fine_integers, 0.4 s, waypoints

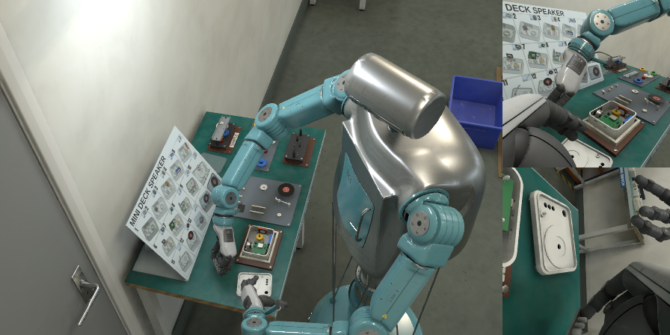R 511 -98 856, 49 8 -87, -16 99 0, 33, tips 15 13 124, 15 79 126, 6 43 66. L 390 78 927, -64 -38 -67, -51 86 0, 96, tips 15 12 123, 21 -106 124, 4 -106 125. Base. Camera 556 856 2367, -12 -65 -75, -97 25 -6
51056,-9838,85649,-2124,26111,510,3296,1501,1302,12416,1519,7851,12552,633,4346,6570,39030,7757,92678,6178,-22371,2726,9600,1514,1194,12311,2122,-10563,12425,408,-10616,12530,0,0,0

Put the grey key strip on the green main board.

44656,-11313,87533,-7987,25294,2074,1832,1524,1844,12444,1548,7216,12506,631,4347,6559,39027,7754,92680,6178,-22376,2720,9600,1512,1192,12311,2122,-10561,12426,408,-10614,12531,-17,0,0
